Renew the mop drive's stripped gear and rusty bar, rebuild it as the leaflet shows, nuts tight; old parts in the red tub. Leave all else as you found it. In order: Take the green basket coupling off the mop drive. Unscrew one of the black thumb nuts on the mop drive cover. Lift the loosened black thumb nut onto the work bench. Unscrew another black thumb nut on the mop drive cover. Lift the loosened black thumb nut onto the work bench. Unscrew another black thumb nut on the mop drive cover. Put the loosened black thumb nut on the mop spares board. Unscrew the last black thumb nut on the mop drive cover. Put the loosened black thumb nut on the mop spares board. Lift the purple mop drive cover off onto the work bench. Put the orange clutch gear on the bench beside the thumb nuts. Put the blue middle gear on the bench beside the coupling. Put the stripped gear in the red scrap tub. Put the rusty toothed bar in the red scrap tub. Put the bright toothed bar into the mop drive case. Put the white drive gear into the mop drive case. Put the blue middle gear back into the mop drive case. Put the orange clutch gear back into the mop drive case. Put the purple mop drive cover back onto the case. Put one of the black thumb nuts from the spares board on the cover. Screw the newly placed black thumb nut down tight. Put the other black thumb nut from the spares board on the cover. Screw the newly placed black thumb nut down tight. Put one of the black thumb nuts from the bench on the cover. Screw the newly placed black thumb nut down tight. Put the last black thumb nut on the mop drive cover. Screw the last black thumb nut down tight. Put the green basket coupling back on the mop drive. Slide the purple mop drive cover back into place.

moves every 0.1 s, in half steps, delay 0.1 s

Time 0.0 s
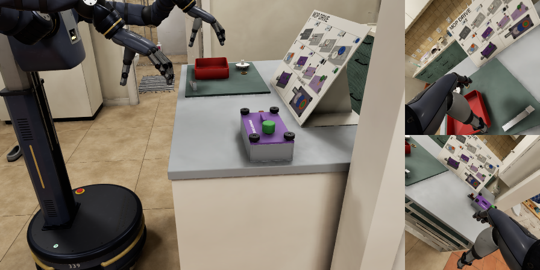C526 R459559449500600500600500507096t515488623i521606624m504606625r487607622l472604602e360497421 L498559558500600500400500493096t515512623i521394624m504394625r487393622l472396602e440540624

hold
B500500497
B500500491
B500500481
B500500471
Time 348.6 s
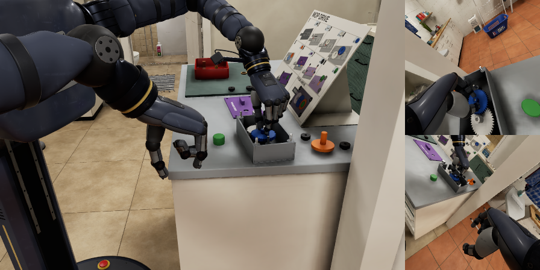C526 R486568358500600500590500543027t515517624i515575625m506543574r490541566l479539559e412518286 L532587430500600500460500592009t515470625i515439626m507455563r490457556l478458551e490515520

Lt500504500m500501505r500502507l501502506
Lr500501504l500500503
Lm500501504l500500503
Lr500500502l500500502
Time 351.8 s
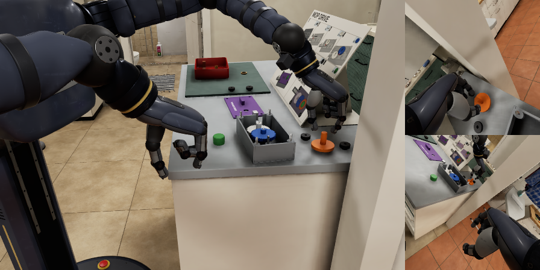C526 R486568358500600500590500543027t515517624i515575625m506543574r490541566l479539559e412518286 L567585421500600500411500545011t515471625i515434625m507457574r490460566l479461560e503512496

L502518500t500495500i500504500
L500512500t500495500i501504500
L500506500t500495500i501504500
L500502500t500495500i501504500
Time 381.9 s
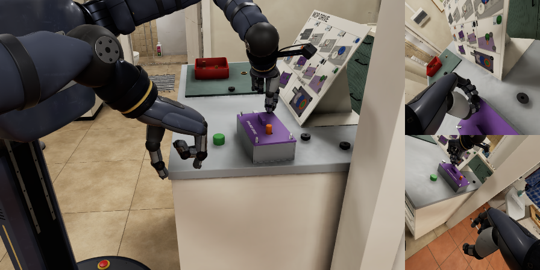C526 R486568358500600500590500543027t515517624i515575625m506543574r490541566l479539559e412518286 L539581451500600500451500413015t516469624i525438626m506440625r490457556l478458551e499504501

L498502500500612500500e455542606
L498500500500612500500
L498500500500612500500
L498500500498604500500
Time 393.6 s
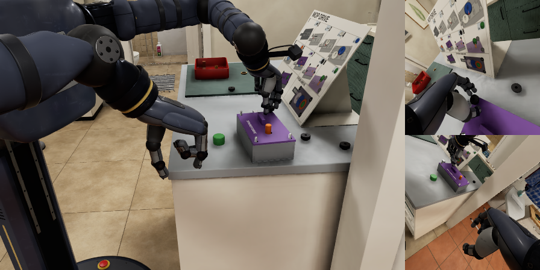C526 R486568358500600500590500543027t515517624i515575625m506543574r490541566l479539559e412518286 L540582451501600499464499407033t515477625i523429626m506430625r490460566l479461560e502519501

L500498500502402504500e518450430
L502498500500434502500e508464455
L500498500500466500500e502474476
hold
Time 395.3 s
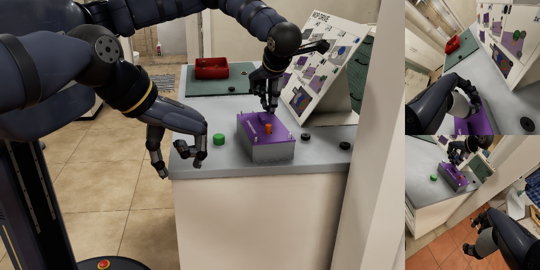C526 R486568358500600500590500543027t515517624i515575625m506543574r490541566l479539559e412518286 L540581451500600500516500401018t515471625i524439626m506438626r490460566l479461560e505510490

L500500500500540500500t502482495i498510497m500506497l501500497
L500498500500584500500t501485496r500500497
L498498502500606500500t501485496r500500497l501499497e477480556
L498500502500612500500t501483495i498511497m500507497
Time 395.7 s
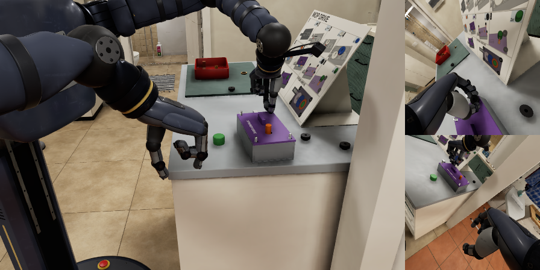C526 R486568358500600500590500543027t515517624i515575625m506543574r490541566l479539559e412518286 L540581451500600500484500401015t515469624i524439626m506438625r490460563l479461557e503509494

L498500502500612500500t501481493i498512496m500508496r500500497
L496500500500612500500t501480493r500499497l500500498
L496500502500614500500l500500498
L498500502498612500500m500509496r500499497l500500498
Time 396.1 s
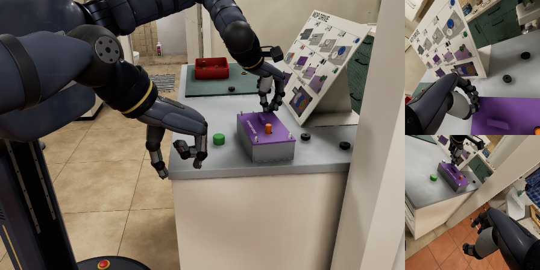C526 R486568358500600500590500543027t515517624i515575625m506543574r490541566l479539559e412518286 L540582451500600500409500458014t515468624i524440626m506438625r490460559l479460554e492510517

L498500502498604500500
L498500502500596500500r500499498l500499498
L500498502500588500500
L502498502498578500500
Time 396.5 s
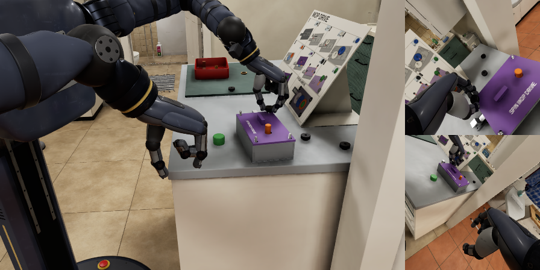C526 R486568358500600500590500543027t515517624i515575625m506543574r490541566l479539559e412518286 L539582451500600501403499525015t515468624i524440626m507438625r490459557l479460552e482515529

L502500502498570500500r499499499
L502500502498568500500
L502498502498568500500
L502498502498568500500e510524495
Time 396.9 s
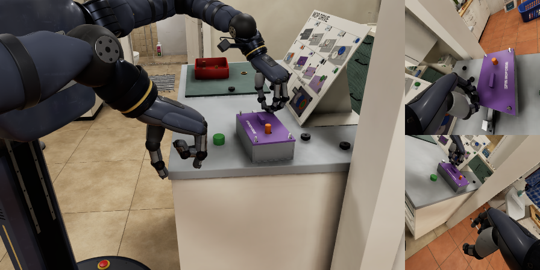C526 R486568358500600500590500543027t515517624i515575625m506543574r490541566l479539559e412518286 L539582451500600501437500578015t515468624i524440626m507438625r490458556l478459551e478518533

L502500502498568502500e515532491
L502500502500576502500e530534477
L502498502500590500500
L502500500500600502500
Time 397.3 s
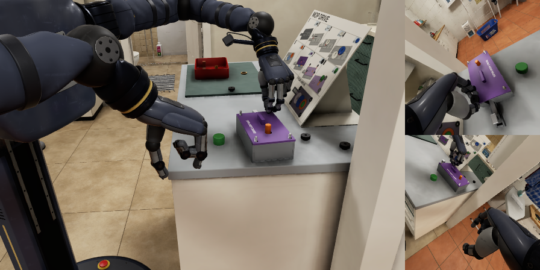C526 R486568358500600500590500543027t515517624i515575625m506543574r490541566l479539559e412518286 L540582452501600501480499598015t515468624i524440626m507438625r490458556l478459551e482523531

L502500500500606502500
L502498498498590502500
L500498498500546502500
hold
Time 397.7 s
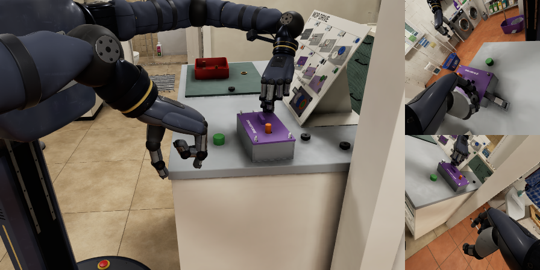C526 R486568358500600500590500543027t515517624i515575625m506543574r490541566l479539559e412518286 L540582452500600499554500584015t515469624i524440626m507439625r490458556l478459551e494526517

L498498500500502500500t502483495i498511496m499507497r500499500l500499500
Lt502486496i498509497m499506498
hold
Lt501492498i499505499m500503499
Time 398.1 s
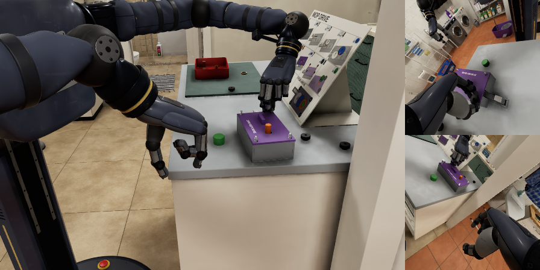C526 R486568358500600500590500543027t515517624i515575625m506543574r490541566l479539559e412518286 L540582452500600499556500583015t515469624i524440626m506439625r490457556l478458551e494526516

Lt500499500i500501500m501500500r500501500l500501500
L500500500500498500500t500501500i500499500m501498500
L500500500500494500500t500502500i500497500m500497500
L500500500502474500500t500503499i500496499m500496499
L498500500502432500500t500506499i500490499m500493499r500500502l501500501
L498498502500404500500t500506500i499491499m500494500r500500504l501500503e444494569
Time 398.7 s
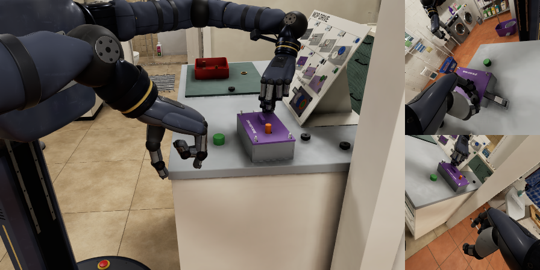C526 R486568358500600500590500543027t515517624i515575625m506543574r490541566l479539559e412518286 L540582452500600500548500588021t515472624i525437626m506435625r490458556l478459551e493526518

L496498502498402500500t500504501i499494500r500503504l501501503
L498500500498408498500i499499500r500501506l501502505
L500500500500416498500i500501500r500500504l500501503
L500500498500424500500t500499500r500500504l500500503
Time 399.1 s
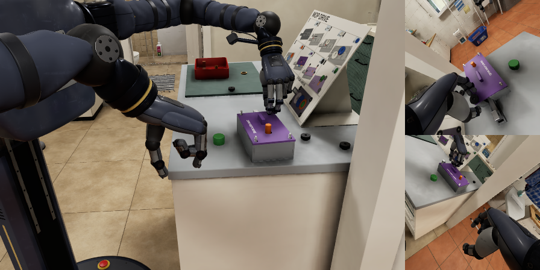C526 R486568358500600500590500543027t515517624i515575625m506543574r490541566l479539559e412518286 L540582452500600501479499598034t515477625i524428625m506430625r490460561l478460555e482525531

Re500502500 L498500498498426500500r500500502l500500502e481490516
L498498500498426500500r500500502
L498498500500428500500r500500502l500500501
L500500498500426500500l501500501
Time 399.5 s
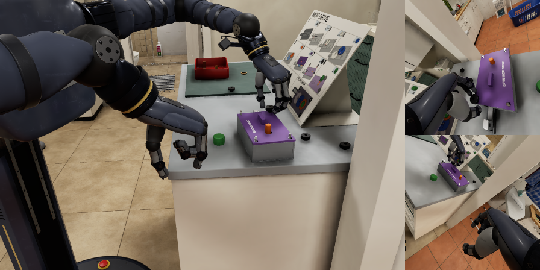C526 R486568358500600500590500543027t515517624i515575625m506543574r490541566l479539559e412518286 L539582452499600500425500566033t515477625i524429625m506430625r490460565l478460558e477524534

L502500498500418500500
L502500498500410500500
L502500498502402500500l500501501
L502500500502396500500e566494428
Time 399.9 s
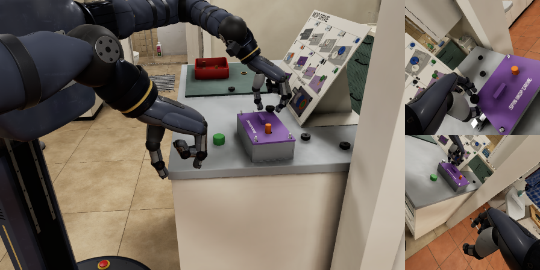C526 R486568358500600500590500543027t515517624i515575625m506543574r490541566l479539559e412518286 L539582452500600499401500517033t515477625i524429625m506430625r490460566l479460559e482524530

L502500500502392500500
L500500498502390502500e565498410
L500502498502388502500e557496409
L500502500502388502500e547478410
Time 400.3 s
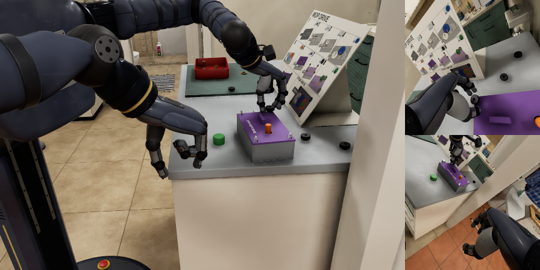C526 R486568358500600500590500543027t515517624i515575625m506543574r490541566l479539559e412518286 L540581451500600499420500440033t515477625i524429625m506430625r490460566l479461560e496523514

L500500500502390504500e537458413
L500498500500390502500e527446417
L500498500500412502500e515452439
L500496500500446502500e507466461
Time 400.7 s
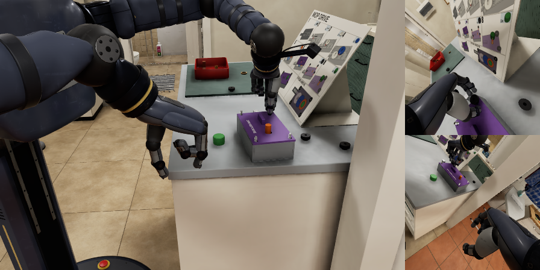C526 R486568358500600500590500543027t515517624i515575625m506543574r490541566l479539559e412518286 L540582451501600500500500400033t515477625i524429625m506430625r490460566l479461560e505513493

L500498500500474500500
hold
hold
hold
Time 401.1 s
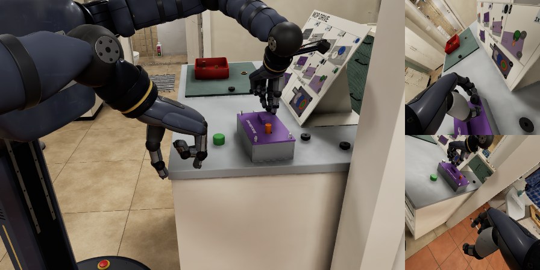C526 R486568358500600500590500543027t515517624i515575625m506543574r490541566l479539559e412518286 L540582451500600500517500402033t515477625i524429625m506430625r490460566l479461560e505511491

Lt500498499i500501500
Lt500494499i500505500m500504500e500492496
Lt500494500
L498500500500502500500t500496500i500505500m500505500e498482494
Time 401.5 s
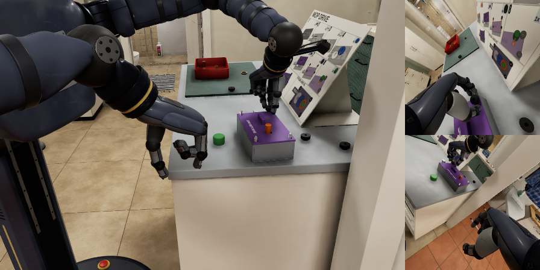C526 R486568358500600500590500543027t515517624i515575625m506543574r490541566l479539559e412518286 L540582451500600500517500401027t515473624i524432625m506431625r490460566l479461560e505511490

Lt500497500i500505500m500504500e498482494
L500498500t500496500i500505500m500504500
L500498500500502500500i500505500m500505500
Lt500501500i500501500m500505500
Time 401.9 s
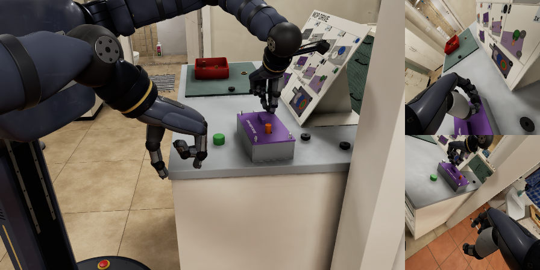C526 R486568358500600500590500543027t515517624i515575625m506543574r490541566l479539559e412518286 L540582451500600500516500401019t515470625i524437626m506436625r490460566l479461560e504508489

L500500500500510500500t500496499i499503499m500502499r500500499
L500500500500548500500t501487496i499506498m500504498r500500497l500499498
L500500500500590500500t501484495i499507497m500504497l501500497
L500500500500610500500m500505497r500500497l501499497
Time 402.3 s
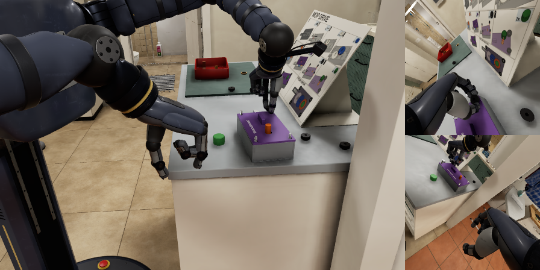C526 R486568358500600500590500543027t515517624i515575625m506543574r490541566l479539559e412518286 L540582451500600500479500402016t515469624i524438625m506437625r490460564l479461558e503507494

L498498502500612500500t501484495i498508498m500507497r500500497l501499497
L498500502500612500500t501483494i498509497m500508497r500500497
L498500500500612500500t501482494i498510497r500500497l500500498e452528598
L498498500500612500500r500500497l500500498
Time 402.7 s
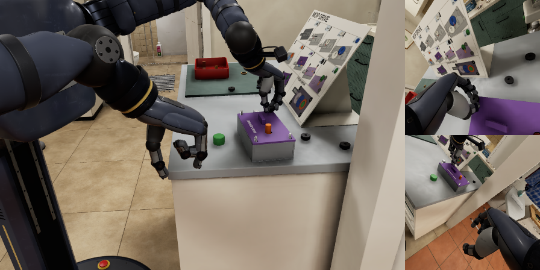C526 R486568358500600500590500543027t515517624i515575625m506543574r490541566l479539559e412518286 L540582451499600500412500452015t516468624i524438625m506437625r490460561l479460555e494509513

L498498502498610500500l500500498
L498500502498604498500r500499497l500499498
L500500502498596498500
L500498502498586500500
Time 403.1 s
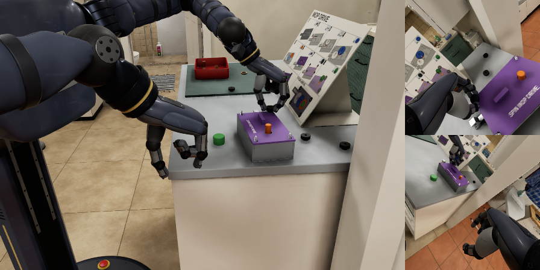C526 R486568358500600500590500543027t515517624i515575625m506543574r490541566l479539559e412518286 L540582452500600501404500529015t516468624i524438625m506437625r490459558l478459552e481516530

L500498502498574500500r500499499l500499499
L502500500498568500500e487502511
L502498500498568500500
L502498500500568500500r499499499l500500499e506516498
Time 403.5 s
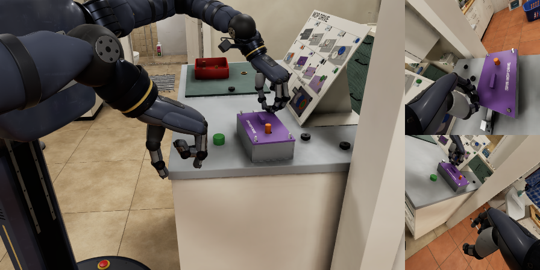C526 R486568358500600500590500543027t515517624i515575625m506543574r490541566l479539559e412518286 L540582452500600500434500575015t516468624i524438625m506437625r490458557l478458551e478517533

L502498500500566500500e510528495
L500498502500568500500e515530491
L500498502500578500500e530534477
L502500500500590500500
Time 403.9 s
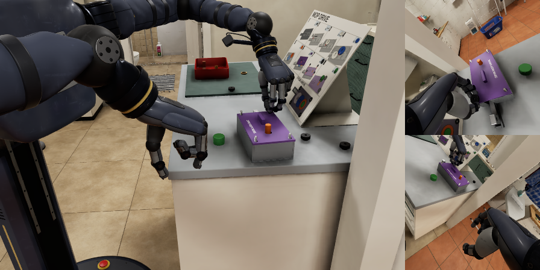C526 R486568358500600500590500543027t515517624i515575625m506543574r490541566l479539559e412518286 L540582452500600501474499596015t516468624i524438625m506437625r490458556l478458551e480522532

L502500500500600500500
L502500498500608500500
L500498498500588500500
L500498500500544500500
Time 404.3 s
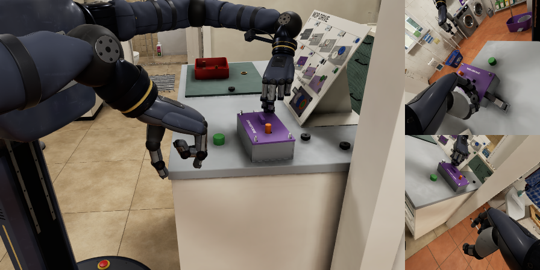C526 R486568358500600500590500543027t515517624i515575625m506543574r490541566l479539559e412518286 L540582452500600499552501586015t516468624i524438625m506437625r490458556l478458551e494527517

L498498500
hold
hold
Lt500483494m499509496r500499500
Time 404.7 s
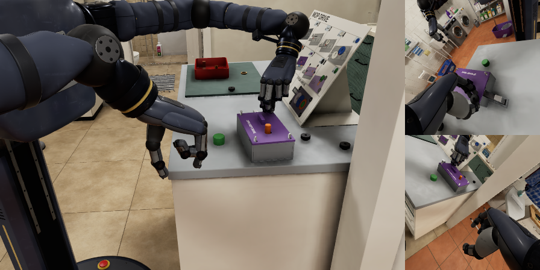C526 R486568358500600500590500543027t515517624i515575625m506543574r490541566l479539559e412518286 L540582452500600499556501583015t516468624i524438625m506437625r490458556l478458551e494527516

Lt500487496i499507498m500506497
Lt500496499i500502499m500502499r500499500
L500498502500498500500t500501500i500499500m501499500r500501500
L500498502500496500500t500502500i500498500m500498500r500501500
L498500500502488500500t500503500i499497500m500497500
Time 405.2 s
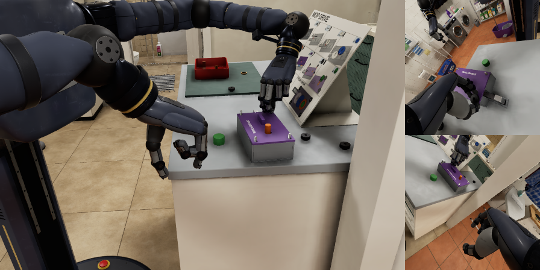C526 R486568358500600500590500543027t515517624i515575625m506543574r490541566l479539559e412518286 L540582452500600499555500584019t515469624i524436625m506435625r490458556l478458551e494527516

L498500500502450500500t500504500i500496500m500496500
L498500502500412500500t500506500i499493500m500494500r500501504l501501503e449492564
L498498502498400500500i500495500m500496500l500501503
L498498500498404498500r500501507l501502506
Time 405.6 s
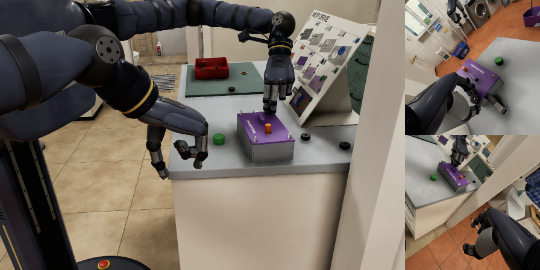C526 R486568358500600500590500543027t515517624i515575625m506543574r490541566l479539559e412518286 L540582452500600500503500600030t515475624i524430625m506430625r490459559l478459553e485526527

L498502500500412500500t500502500r500501505l500501503
L498500498500420500500r500501504
L498500498500426500500r500500502l500500502
L498500498500428500500r500500502
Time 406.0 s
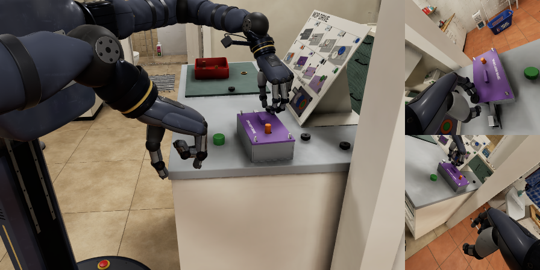C526 R486568358500600500590500543027t515517624i515575625m506543574r490541566l479539559e412518286 L540582452499600501444499583032t515477624i524429625m506430625r490460564l478461556e478525534

L500500498500428500500e496494502
L500498498500426498500l501500502
L500498498500420498500
L502500498500414500500
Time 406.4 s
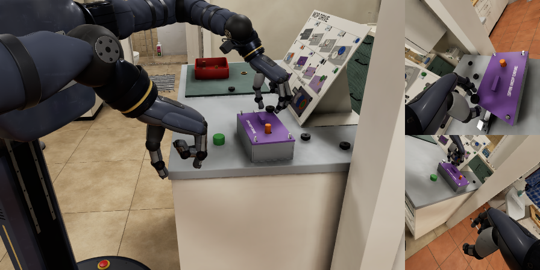C526 R486568358500600500590500543027t515517624i515575625m506543574r490541566l479539559e412518286 L540582452500600500408500539032t515477624i524429625m506430625r490460566l479461559e479524533

L502500500500408500500
L502500500500398500500e561496437
L500500498500392500500
L502500498502390500500e569494408
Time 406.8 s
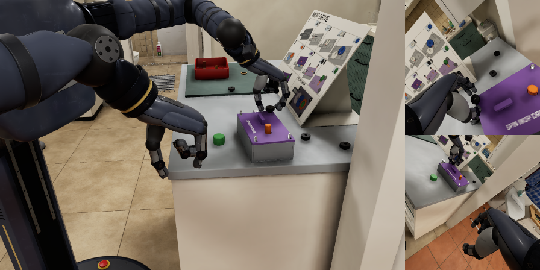C526 R486568358500600500590500543027t515517624i515575625m506543574r490541566l479539559e412518286 L540581452501600499406500466032t515477624i524429625m506430625r490460566l479461559e491524521

L500502498502388502500
L500502498502388504500e551492411
L498502498502390504500e541464412
L500500500502390502500e531442413
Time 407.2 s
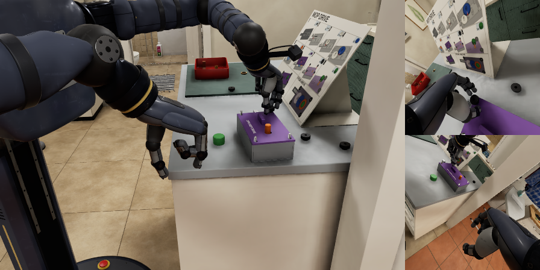C526 R486568358500600500590500543027t515517624i515575625m506543574r490541566l479539559e412518286 L540582451500600499463499407032t515477624i524429625m506430625r490460566l479461559e502520501

L500498500502400502500e518446430
L500496498500432502500e510462451
L500498500500464502500e504478474
L500500502500486500500
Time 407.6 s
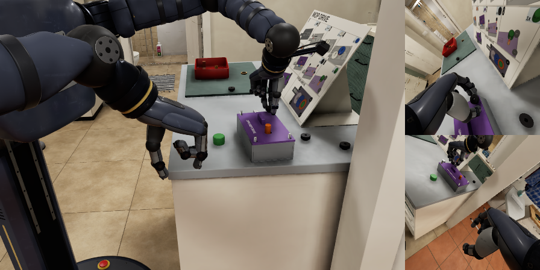C526 R486568358500600500590500543027t515517624i515575625m506543574r490541566l479539559e412518286 L540582451500600500514500401032t515477624i524429625m506430625r490460566l479461559e505512491

hold
L498500500
hold
Lt500496500i500505500m500504500
Le500492496
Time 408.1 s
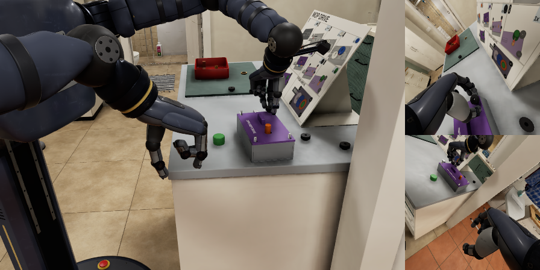C526 R486568358500600500590500543027t515517624i515575625m506543574r490541566l479539559e412518286 L540582451500600500517500401032t515477624i524429625m506430625r490460566l479461559e505511490

Lt500496500i500505500m500504500
Lt500497500i500505500m500504500e499488494
L500500500500502500500t500497500i500505500m500504500
Lt500497500i500505500m500504500
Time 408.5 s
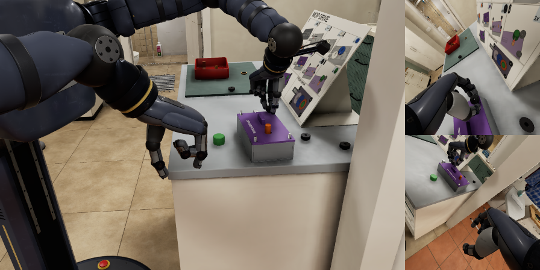C526 R486568358500600500590500543027t515517624i515575625m506543574r490541566l479539559e412518286 L540582451500600500516500401021t515472624i524437626m506435625r490460566l479461559e505509489

L500500500t500496500i500506500m500499500
L500500500498502500500t500499500i500501500m500499500
L500500500498516500500t500495499i499503499m500503499
L500500500500558500500t501488496i498506497m500507497r500500497l500500498e490482521
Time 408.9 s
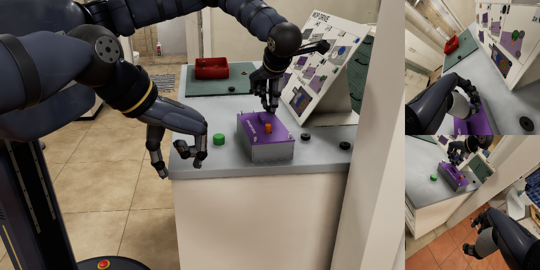C526 R486568358500600500590500543027t515517624i515575625m506543574r490541566l479539559e412518286 L540582451500600499511499401018t515470624i524439626m506436625r490460566l479461559e504509490

L498500500500596500500t500491497i499505498m500506498
L498498500500610500500m500504499r500500497l501500497
L498498502500612500500t500490497i499506498m500505499r500500497
L498500502500612500500t500488497i499507498m499506498l501499498
